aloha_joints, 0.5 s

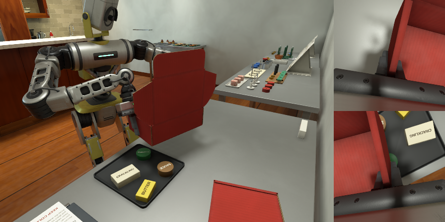R joints 69 23 -73 105 51 -97 73, 474 -50 918, 37 0 -93, 0 -100 0, 9. L joints 65 48 -67 112 57 -88 59, 484 195 917, 37 0 -93, 0 -100 0, 9. Torso joints 397. Base. Camera 1060 -363 1301, -72 55 -42, 61 79 -1
[1.136, 0.841, -1.171, 1.962, 1.002, -1.536, 1.024, 0.08, 1.199, 0.401, -1.270, 1.831, 0.898, -1.697, 1.275, 0.08, 0.397, 0.000, 0.000, 0.000]

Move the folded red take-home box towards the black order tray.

[1.138, 0.835, -1.172, 1.962, 0.999, -1.542, 1.032, 0.00, 1.197, 0.407, -1.269, 1.837, 0.900, -1.692, 1.270, 0.00, 0.397, 0.000, 0.000, 0.209]
